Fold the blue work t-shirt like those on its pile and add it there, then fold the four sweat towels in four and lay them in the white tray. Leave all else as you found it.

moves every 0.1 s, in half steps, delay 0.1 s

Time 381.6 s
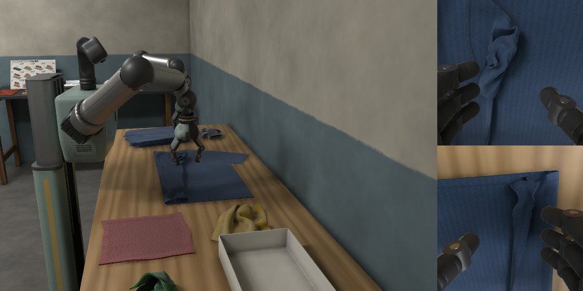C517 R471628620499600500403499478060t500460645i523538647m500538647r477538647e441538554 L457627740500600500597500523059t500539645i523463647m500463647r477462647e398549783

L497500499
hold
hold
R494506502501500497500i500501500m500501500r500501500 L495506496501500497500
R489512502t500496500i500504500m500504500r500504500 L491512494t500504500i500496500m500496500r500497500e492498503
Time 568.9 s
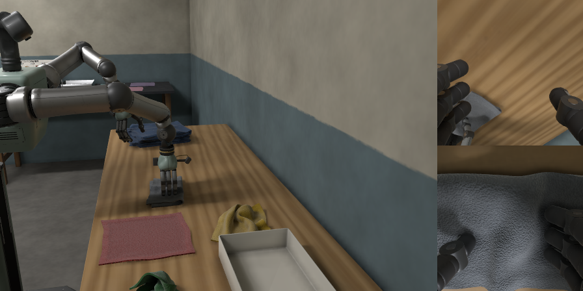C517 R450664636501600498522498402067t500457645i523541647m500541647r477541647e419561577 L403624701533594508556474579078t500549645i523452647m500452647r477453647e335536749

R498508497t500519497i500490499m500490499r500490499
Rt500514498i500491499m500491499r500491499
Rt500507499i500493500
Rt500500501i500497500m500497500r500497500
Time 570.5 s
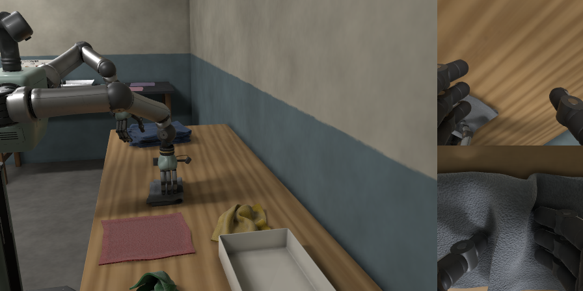C517 R450664635501600498522498402040t500472644i523530646m500530646r477530646e419561577 L403625701533594508556474579078t500549645i523452647m500452647r477453647e335536749

Rt500507499m500494500
Rt500501501
R497506499t500498502i500498501m500498501r500498501
Rt500497502
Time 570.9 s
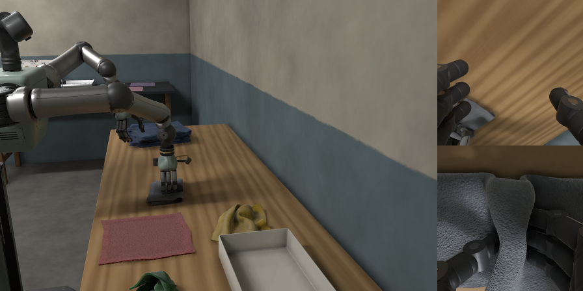C517 R450664635501600497522497402022t500482642i523522645m500522645r477522645e419561577 L403624701533594508556474579078t500549645i523452647m500452647r477453647e335536749

R497508499t500497502
R497508499t500496502i500501501m500500501r500500501
Rt500495502m500501501
Rt500494502i500501501
R497506499t500497502m500500501
Rt500499500
Rt500507498i500497499m500497499r500496499
Rt500513496i500493498m500493498r500493498
Rt500514495i500492498m500492498r500492498
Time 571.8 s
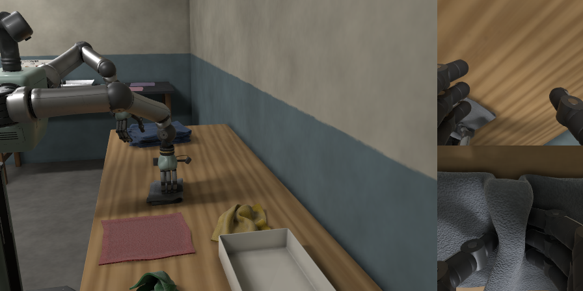C517 R450664635501600497522497402024t500480644i523522646m500522646r477522646e419561578 L403625701533594508556474579078t500549645i523452647m500452647r477453647e335536749

Rt500512496i500493499m500493499r500493499
Rt500509497i500494499m500494499r500494499
Rt500509497m500493499r500494499
R497506499i500495499
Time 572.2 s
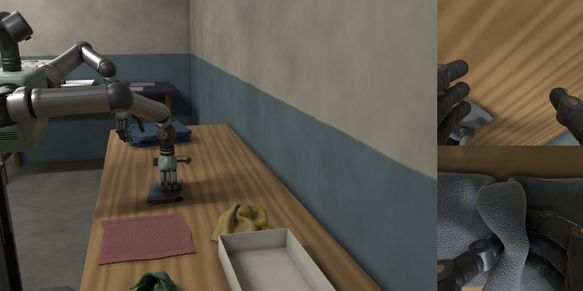C517 R450664635501600497522497402011t500488642i523515644m500517645r477515645e419561578 L403624701533594508556474579078t500549645i523452647m500452647r477453647e335536749

R497508499m500493498r500495499
Rt500509496i500495499m500492498r500495499
Rt500510496
Rr500495499
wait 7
R497492499
R497480499503500501500
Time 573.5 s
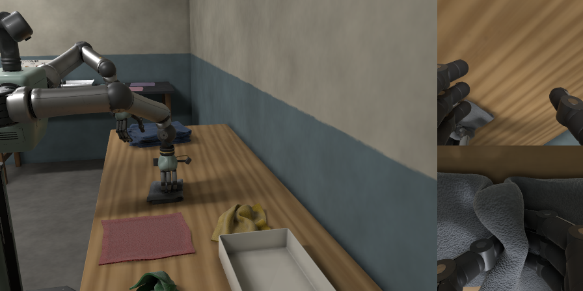C517 R450664635501600497522497402010t500489642i523514645m500517645r477514645e419561578 L403624701533594508556474579078t500549645i523452647m500452647r477453647e335536749

R498466497r500495499
R498450497503500501500t500510496i500496499m500491498
R498432497503504501500
R497420495503510501500i500495499
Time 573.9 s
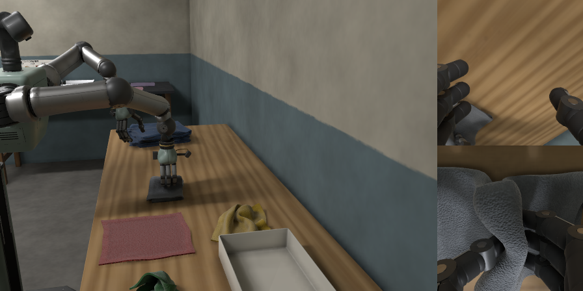C517 R450655635500600499521499402010t500489642i523513645m500517646r477512645e419556575 L403624701533594508556474579078t500549645i523452647m500452647r477453647e335536749

R497412492503518498500t500511496
R497412488502524496500t500511495m500490497r500496498e490434478
R497416485501526497500e485430481
R496426483501526497500t500511495i500495498r500495498e484438482
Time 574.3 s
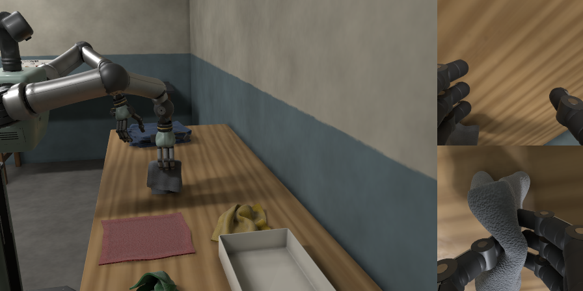C517 R450636633503600501507501400010t500489643i523512645m500517646r477511645e418545569 L403624701533594508556474579078t500549645i523452647m500452647r477453647e335536749

R495446482502528499500r500496499e489458479
R499458479502530499500i500496499
R501466480502528499500e493476478
R501470480502528499500t500511495i500496499e490472480
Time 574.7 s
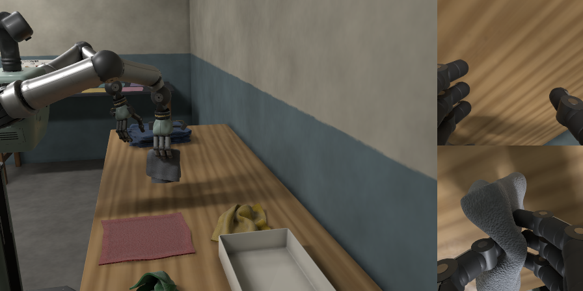C517 R449624630504600502486502401009t500490643i523511645m500517646r477511645e416534564 L403624701533594508556474579078t500549645i523452647m500452647r477453647e335536749

R502474477502528499500e493478478
R503476475503530498500r500495498
R504478473503530498500t500511495m500489497
R506480472501528497500e493486478
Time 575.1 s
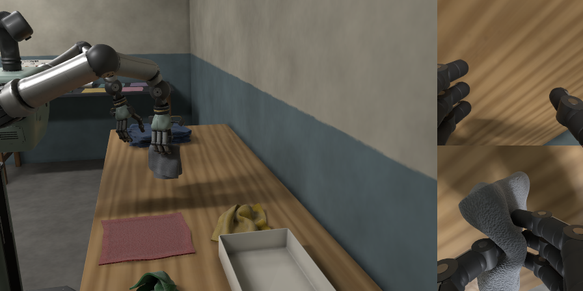C517 R450619625506600503464505407009t500490643i523510645m500517646r477511645e414530559 L403624701533594508556474579078t500549645i523452647m500452647r477453647e335536749

R506480472501528497500e488476482
R504484473502530499500e490482478
R505486471503530498500
R506488470503528498500i500497499
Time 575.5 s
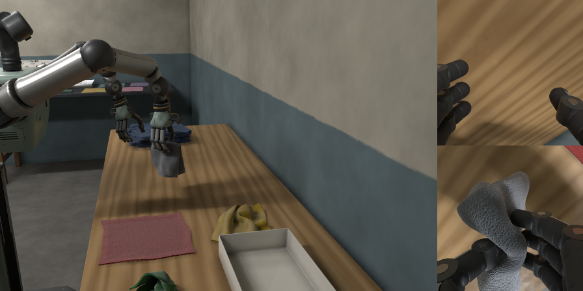C517 R452615619508600503445507417009t500490643i523509645m500517647r477511645e412526554 L403624701533594508556474579078t500549645i523452647m500452647r477453647e335536749

R507488467503528498500
R505490468502530499500
R505490468502530499500t500511495e492490477
R506492465503528498500e486482475
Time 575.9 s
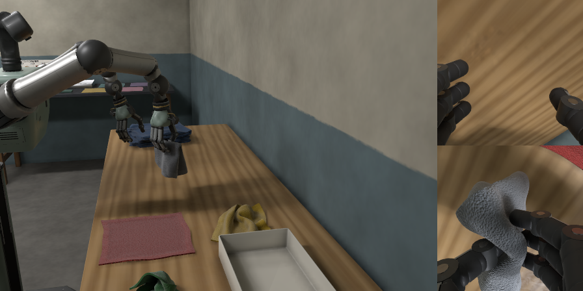C517 R454612612510599503428509431009t500490642i523509644m500517647r477511645e412526547 L403624701533594508556474579078t500549645i523452647m500452647r477453647e335536749

R507492462504530500500e489488472
R507492460504530500500
R510492460503528501500t500511495
R512494459502528499500
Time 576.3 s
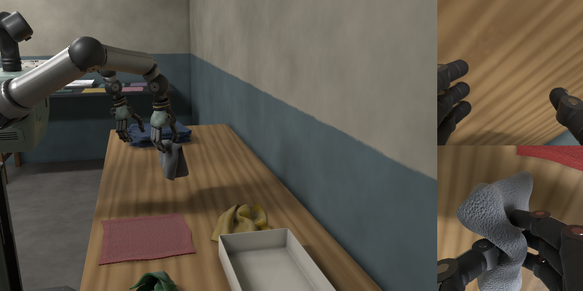C517 R456611604511599504415512448009t500490642i523508644m500517647r477511645e410524541 L403624701533594508556474579078t500549645i523452647m500452647r477453647e335536749

R511494457503530498500
R508496457504530500500
R507496460503526501500
R507498467502520499500t500511495
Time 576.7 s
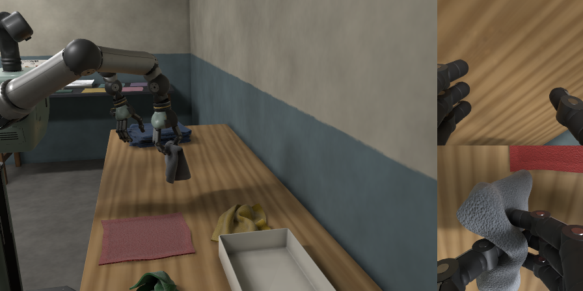C517 R458610595512599504406513468009t500491642i523508644m500517647r477511645e409525533 L403624701533594508556474579078t500549645i523452647m500452647r477453647e335536749

R506500477502516499500
R502500482502512499500
R501500490
hold
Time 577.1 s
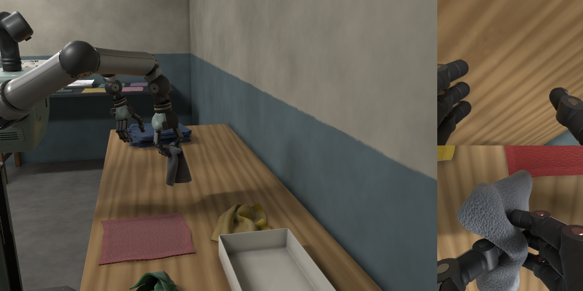C517 R460609590513599504403514478009t500491642i523508644m500517647r477511645e408526529 L403625701533594508556474579078t500549645i523452647m500452647r477453647e335536749

hold
hold
hold
hold
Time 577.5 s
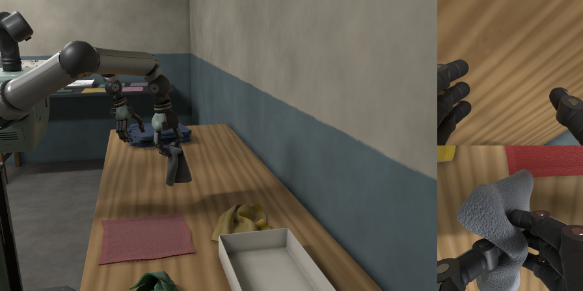C517 R460609590513599503403514478009t500491642i523508644m500517647r477511645e408526529 L403625701533594508556474579078t500549645i523452647m500452647r477453647e335536749

hold
hold
hold
hold
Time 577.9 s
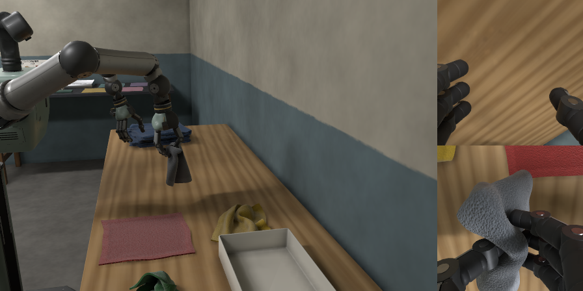C517 R460609590513599503403514478009t500491642i523508644m500517647r477511645e408526529 L403624701533594508556474579078t500549645i523452647m500452647r477453647e335536749

hold
hold
hold
hold
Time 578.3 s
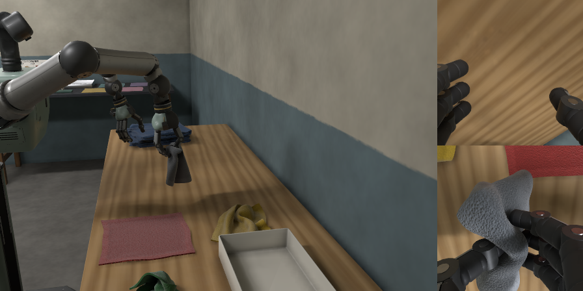C517 R460609590513599503403514478009t500491642i523508644m500517647r477511645e408526529 L403624701533594508556474579078t500549645i523452647m500452647r477453647e335536749

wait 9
B501498500
B502492500
B504484500
B507475500
B509466500
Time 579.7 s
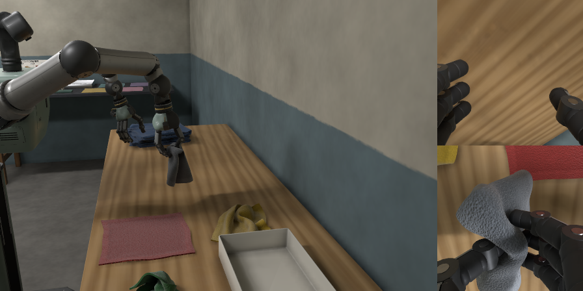C517 R461609588514599503403514478009t500491642i523508644m500517647r477511645e409526526 L404625698533594507556474579078t500549645i523452647m500452647r477453647e336536746

B511458500
B512452499
B514447499
B515442500
